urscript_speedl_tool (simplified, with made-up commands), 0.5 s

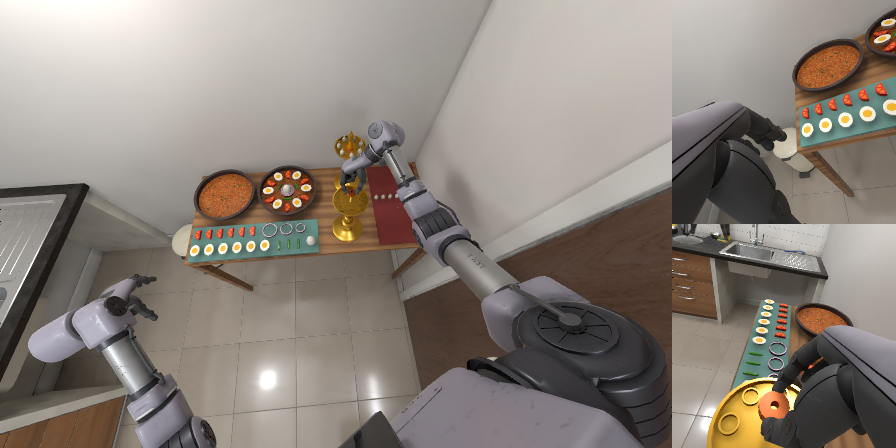R 55 680 455, -2 91 -41, -99 4 16, 13, tips 17 26 124, 22 63 125, 5 45 63, -12 43 56, -28 40 51. L -538 681 82, 7 100 -4, 47 -7 -88, 96, tips 15 12 123, 26 -105 124, 5 -106 125, -16 -106 122, -40 -102 103. Base. Camera 1824, 0 91 43, 100 0 0

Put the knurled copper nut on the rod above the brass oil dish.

right: speedl(in_tool([-0.007, 0.002, 0.015, 0.00, 0.00, 0.00]), a=5)
right: rq_move(255)
right: set_thumb([-0.002, 0.001, -0.001])
right: set_index([0.000, 0.000, 0.000])
right: set_middle([0.000, 0.000, 0.000])
right: set_ring([0.000, 0.000, 0.000])
right: set_little([0.000, 0.000, 0.000])
left: speedl(in_tool([0.000, 0.000, 0.000, 0.00, 0.00, 0.00]), a=5)
left: rq_move(0)
left: set_thumb([0.000, 0.000, 0.000])
left: set_index([0.000, 0.000, 0.000])
left: set_middle([0.000, 0.000, 0.000])
left: set_ring([0.000, 0.000, 0.000])
left: set_little([0.000, 0.000, 0.000])
set_base([0.000, 0.000, 0.000])
